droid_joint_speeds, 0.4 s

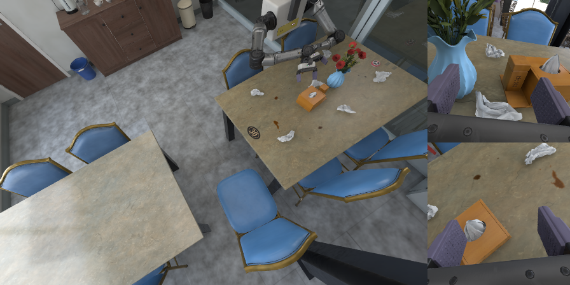R joints 91 47 -89 115 39 -93 -89, 593 -259 242, 71 -34 -61, -43 -90 0, 94. L joints 55 19 -86 120 -31 -92 -99, 500 -11 159, 100 -9 -4, -9 -100 0, 94. Torso joints 240. Base. Camera 1119 -1174 1248, -42 12 -90, 50 85 -13

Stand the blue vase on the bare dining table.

[0.00, 0.00, 0.00, 0.00, 0.00, 0.00, 0.00, 0.00, 0.00, 0.00, 0.00, 0.00, 0.00, 0.00, 0.00, 0.00, 0.000, 0.000, 0.025, 0.000]
